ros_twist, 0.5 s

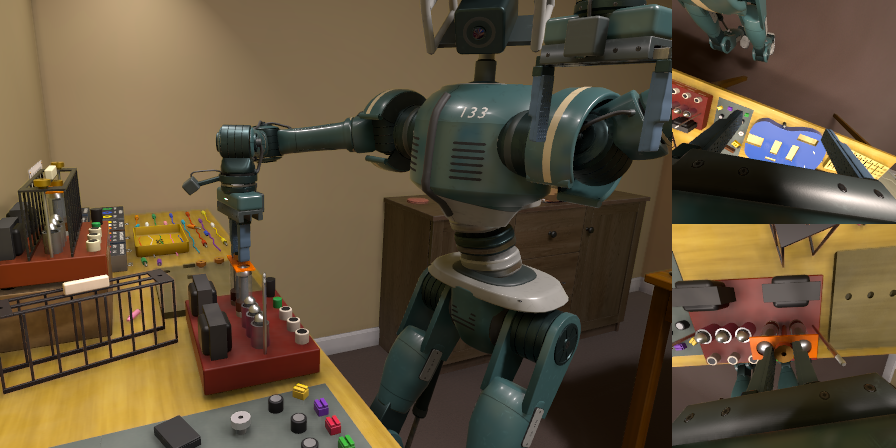R 433 -204 153, 0 0 -100, -1 -100 0, 25. L 252 332 408, 0 0 -100, 0 100 0, 110. Base. Camera 767 612 437, -54 -80 -25, -83 56 2

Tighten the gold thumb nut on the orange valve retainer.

right_twist: {linear: {x: 0.000, y: 0.000, z: 0.000}, angular: {x: 0.00, y: 0.00, z: -1.95}}
right_gripper: {position: 0.000}
left_twist: {linear: {x: 0.000, y: 0.000, z: 0.000}, angular: {x: 0.00, y: 0.00, z: 0.00}}
left_gripper: {position: 0.110}
cmd_vel: {linear: {x: 0.000, y: 0.000}, angular: {z: 0.000}}
